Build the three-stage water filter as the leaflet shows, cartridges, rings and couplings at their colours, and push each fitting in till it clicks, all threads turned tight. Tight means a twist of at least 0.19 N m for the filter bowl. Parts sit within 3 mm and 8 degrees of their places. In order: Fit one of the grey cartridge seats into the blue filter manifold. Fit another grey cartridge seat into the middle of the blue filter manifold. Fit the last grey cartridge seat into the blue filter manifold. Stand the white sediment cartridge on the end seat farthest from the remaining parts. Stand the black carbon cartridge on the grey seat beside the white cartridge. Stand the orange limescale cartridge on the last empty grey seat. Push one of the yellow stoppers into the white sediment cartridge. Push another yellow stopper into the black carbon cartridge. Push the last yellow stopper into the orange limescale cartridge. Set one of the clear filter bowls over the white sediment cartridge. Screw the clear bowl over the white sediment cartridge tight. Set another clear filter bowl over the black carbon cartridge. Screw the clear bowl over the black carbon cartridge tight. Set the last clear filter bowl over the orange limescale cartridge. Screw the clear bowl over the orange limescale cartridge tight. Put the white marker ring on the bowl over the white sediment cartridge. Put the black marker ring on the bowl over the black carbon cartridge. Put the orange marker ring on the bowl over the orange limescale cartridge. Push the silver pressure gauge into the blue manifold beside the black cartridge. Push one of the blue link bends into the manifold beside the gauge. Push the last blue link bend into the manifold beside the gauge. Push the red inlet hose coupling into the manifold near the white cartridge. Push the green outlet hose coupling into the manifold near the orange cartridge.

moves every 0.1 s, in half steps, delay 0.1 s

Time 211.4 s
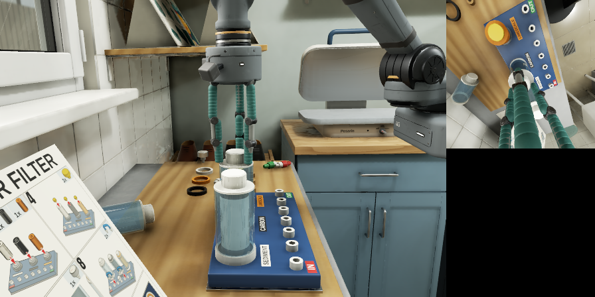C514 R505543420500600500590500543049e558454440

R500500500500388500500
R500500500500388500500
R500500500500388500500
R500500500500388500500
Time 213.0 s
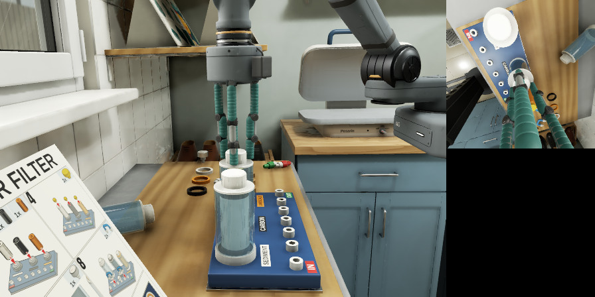C514 R505543420500600500407500464039e555455447

hold
R501500502499546498500
R501500502499590498500
R501500502500604500500
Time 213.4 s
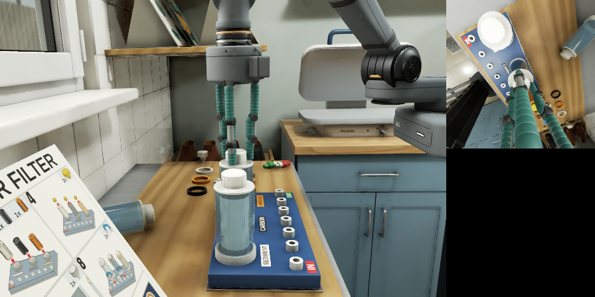C514 R505543420500600500400500496038e555454447

R501500502500604500500
R501500502499606498500
R501500502499606498500
R500500500499604498500
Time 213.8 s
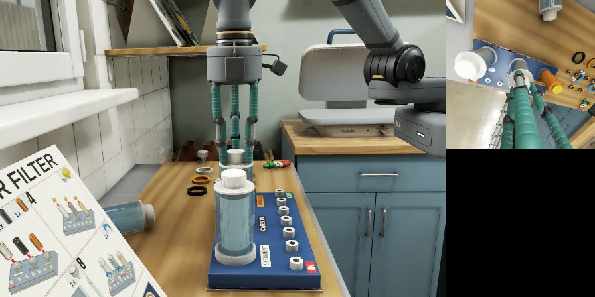C514 R505543420500600500420500561038e556454446

R500500500499604498500
R500500500499606498500
R500500500499606498500
R498500501499604498500
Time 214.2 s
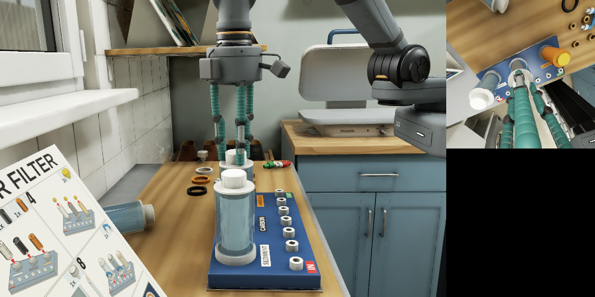C514 R505543420500600500487500599038e556454444

R498500501499604498500
R498500501499606498500
R498500501499606498500
R498502501497604499500
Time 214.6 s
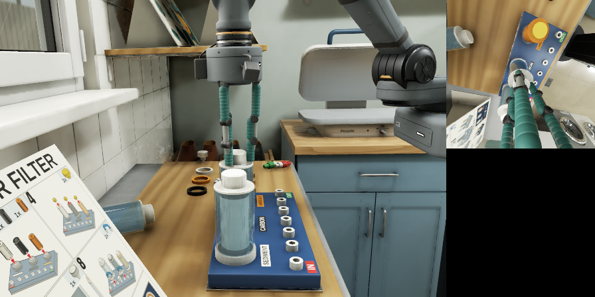C514 R505543420500600501569499572038e557454442

R498502501497604499500
R498502501498606501500
R498502501498604501500e508504486
R498502501498604501500
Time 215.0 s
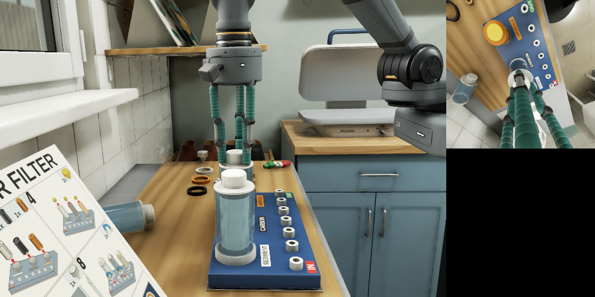C514 R505543420500600500599500513038e557454440

R498502501500604500500
R498502501500604500500
R499502503500606500500
R499502503500604500500
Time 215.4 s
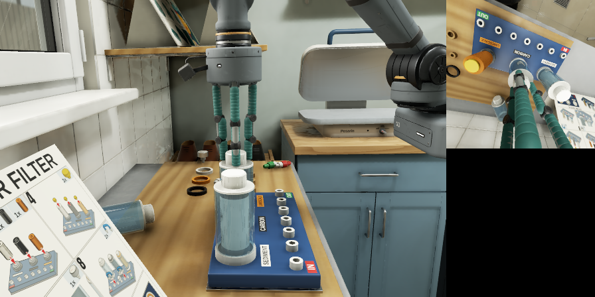C514 R505544420501600500579500438038e559455438

R499502503500596500500
R499500503500560500500
R499500503500522500500
hold
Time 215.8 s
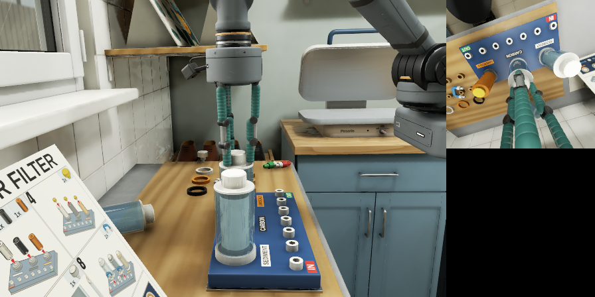C514 R505544420501600500534500406038e559456437

hold
R500500500500492500511
R499500498500480500500
R501500497500444500500
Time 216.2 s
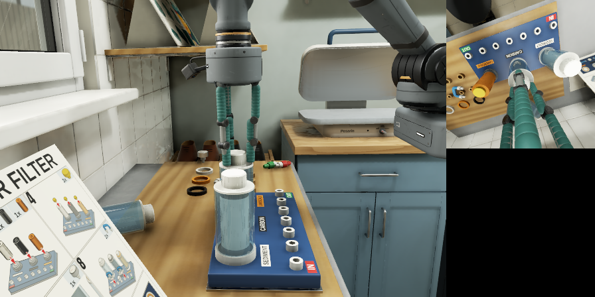C514 R505544420500600500536500407043e559456436

R501500497500408500500
R501500497498390501500
R500500500498388501500
R500500500500388500500
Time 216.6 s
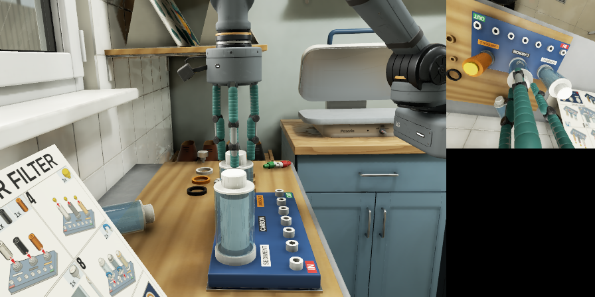C514 R505544420500600500587500450049e559455438

R502500499500388500500
R500500500500388500500
R500500500500386500500
R500500500500386500500
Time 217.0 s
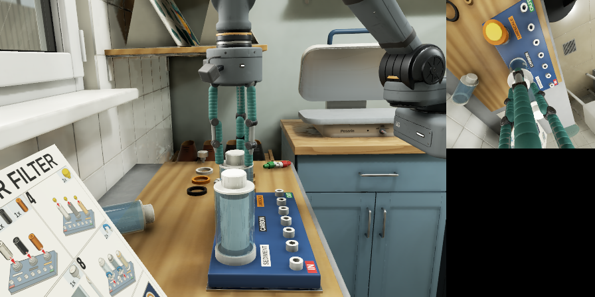C514 R505544420500600500595500532049e558454440

R500500500499388498500
R500500500499390498500
R500500500498388501500
R500500500498388501500
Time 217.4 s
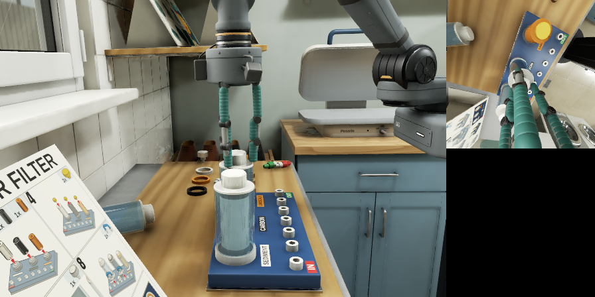C514 R505544420500600500540499592049e557454442

R500500500500388500500
R500500500500388500500
R500500500500388500500
R500500500500388500500
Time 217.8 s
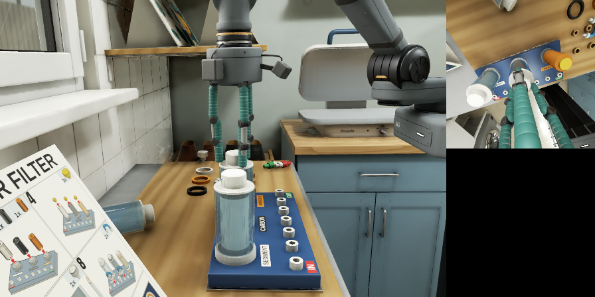C514 R505544420500600500457500590049e556454444

R502500499500388500500
R500500500500388500500
R500500500500388500500
R500500500500390500500
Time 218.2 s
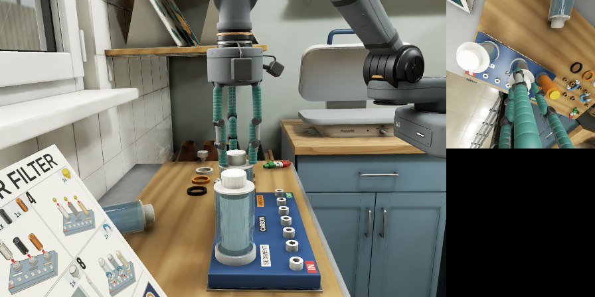C514 R505544420500600500404500528049e555454446

R500500500500396500478
R500500500500434500500
R500500500500476500500
hold
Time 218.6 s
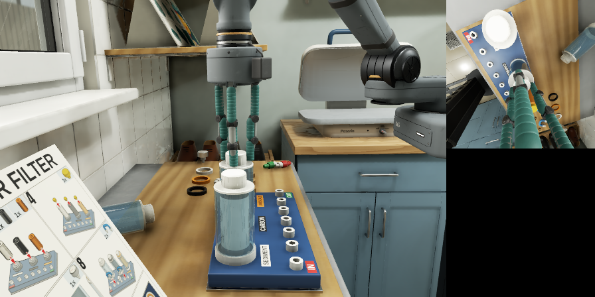C514 R505544420500600500405500468040e555455447

hold
R502500499499546498500
R502500499499592498500
R502502499501610497500
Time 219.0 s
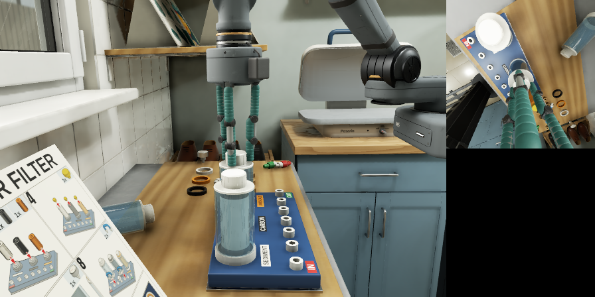C514 R505544420500600500401500490039e555455447

R501502497501610497500
R501502497499610498500
R501500497499610498500
R501500497499610498500
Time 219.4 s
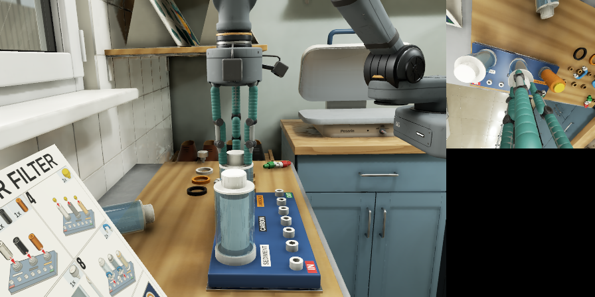C514 R505544420500600500433500574038e556454445

R501500497499608498500
R501500497499608498500
R501500497499610498500
R501500497499610498500
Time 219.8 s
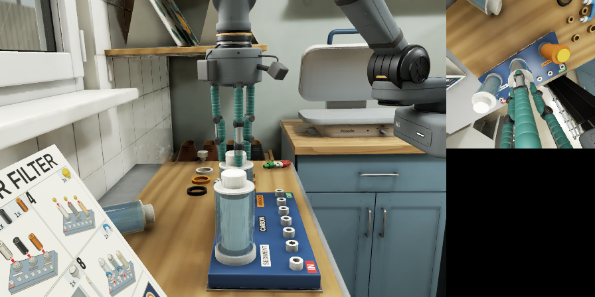C514 R505544420500600501507499600038e556454443

R501500497497610499500
R501500497497612499500
R500500496497610499500e507502484
R500500496498610501500
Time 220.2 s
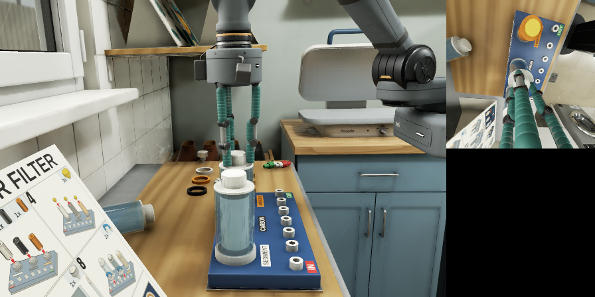C514 R505544420500600500578499562038e557454441

R500500496500610500500
R500500496500608500500
R500500496500608500500
R498500497500596500500
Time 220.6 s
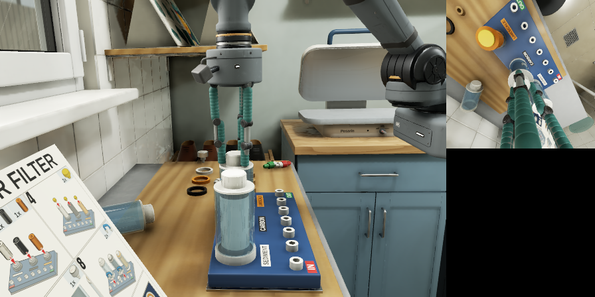C514 R505544420500600500600500495038e558455439

R498500497500580500500
R498500497500568500500
R498500497500558500500
R498500497500548500500
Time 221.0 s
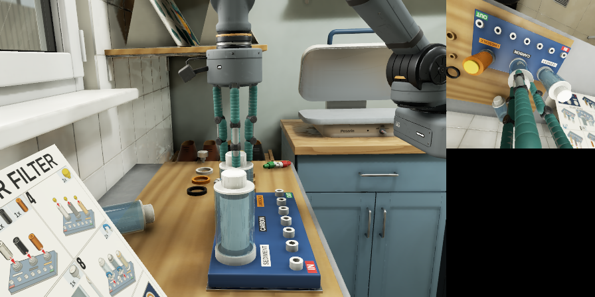C514 R505544420500600500578500437038e559455437

R499500498500540500500
R499500498500524500500
R499500498500510500500
hold
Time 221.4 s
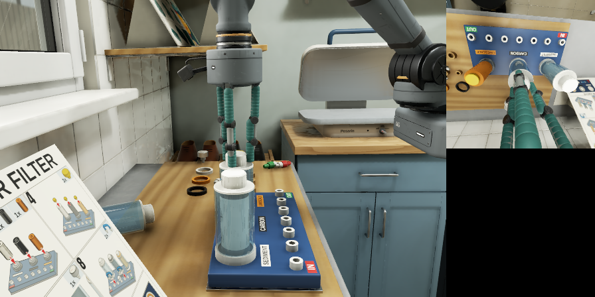C514 R505544420500600500565500424038e559456437

hold
R499500498500502500516
hold
hold
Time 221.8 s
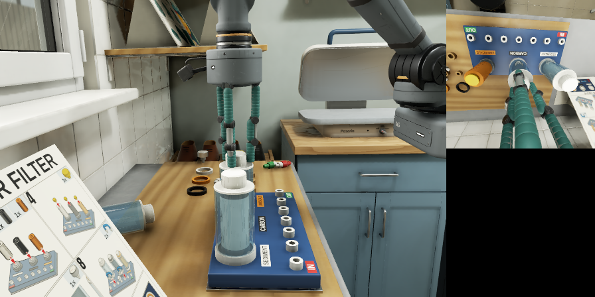C514 R505544420500600500565500424047e559456437

hold
hold
hold
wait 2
R498470497495498499500
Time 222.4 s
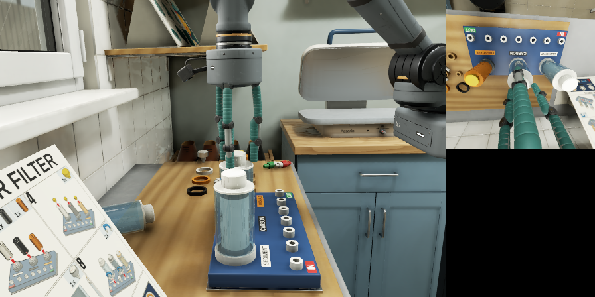C514 R505544420500600500564500424055e559456437

R492438491486496499540
R480420482464492498540
R466418471441490499540
R451426469428494504540
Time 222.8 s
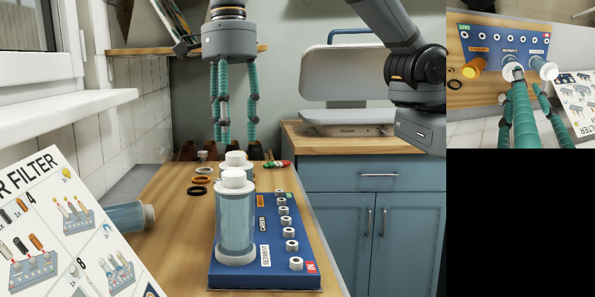C514 R501529415501597476568481429066e557453446

R440442471425500508540
R429462483428514516536
R416480497433528520500
R408498521444544520500
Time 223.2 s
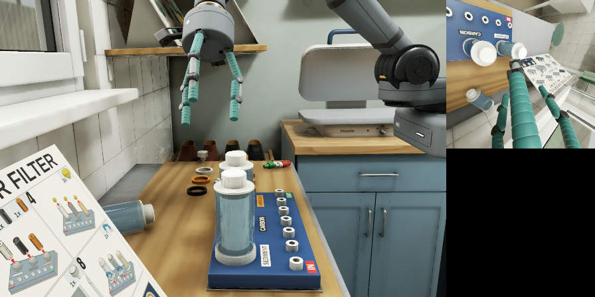C514 R487520411489572432566454441101e552455461

R404518542457556517500
R407540559471564513500
R419560570485566507500
R439582572496560498500
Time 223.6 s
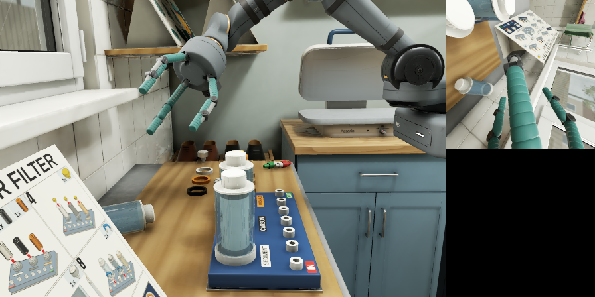C514 R467527422452552430543444429110e552458465

R457600568504552491500
R470612563509546488500
R477616558511540487500
R481600542509532488500
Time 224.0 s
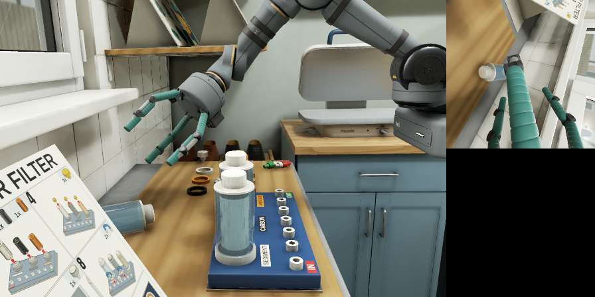C514 R460550435436559450513445418110e549466464

R481576526506522491500
R483548510504512495500
R486526499503506498500
R491512496
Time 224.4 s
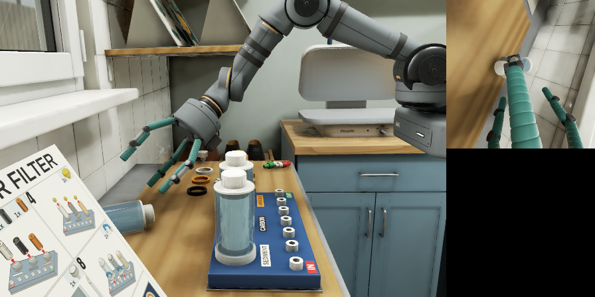C514 R456561439435563458503446416110e546472463

R497506495
hold
hold
hold
R486516481
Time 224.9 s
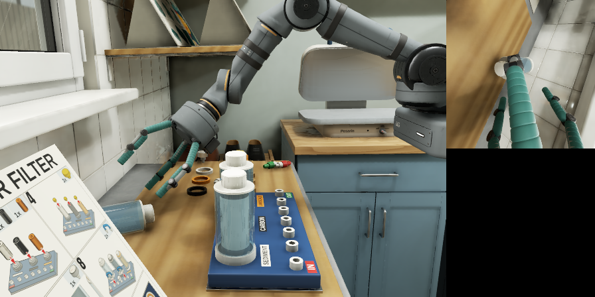C514 R455562438434563459502447415110e545474462

R473532463
R465540462
R465536472
R463534478
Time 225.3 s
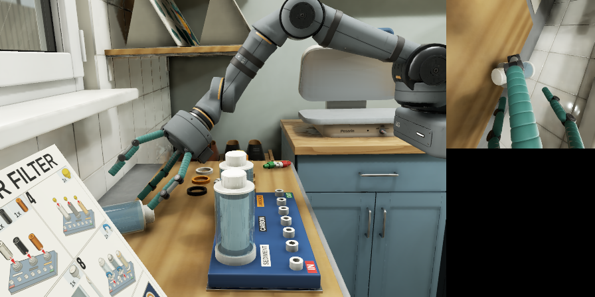C514 R449568431435564459502447415110e540482458

R464534480
R467532480
R472526484
R483514492
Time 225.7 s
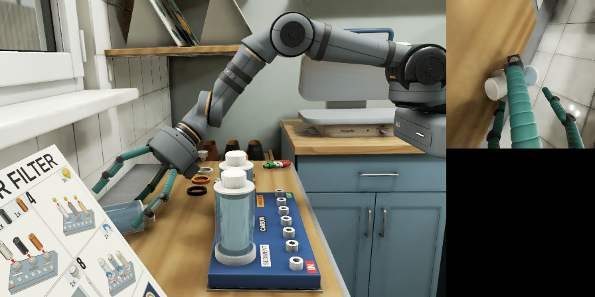C514 R442575427435564459502447415110e535490456

R495506499
hold
R500500500500500500460
R500500500500500500460
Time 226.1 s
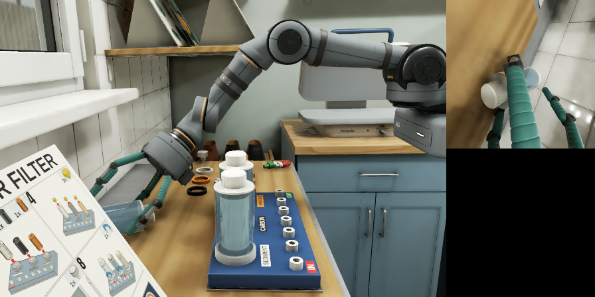C514 R441576426434563459502447415110e534491456

R500500500500500500460
R500500500500502500460
R500500500500500500465
hold
